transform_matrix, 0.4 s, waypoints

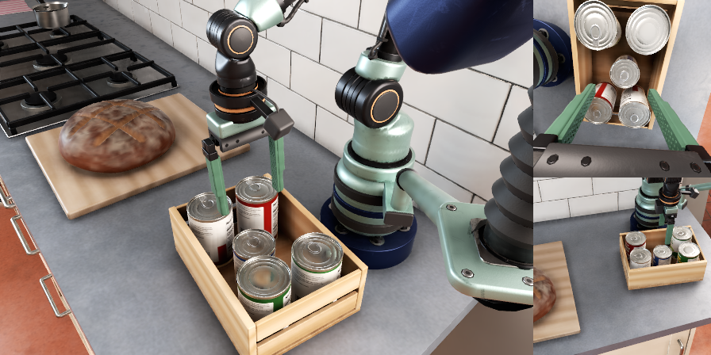R 184 148 188, -5 -4 -100, 75 66 -7, 80. Camera 66 626 571, 16 -80 -58, -98 -19 -1
matrix: -0.662 0.748 -0.054 0.184 0.750 0.660 -0.043 0.148 0.003 -0.069 -0.998 0.188; gripper: 0.080

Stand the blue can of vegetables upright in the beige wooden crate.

done
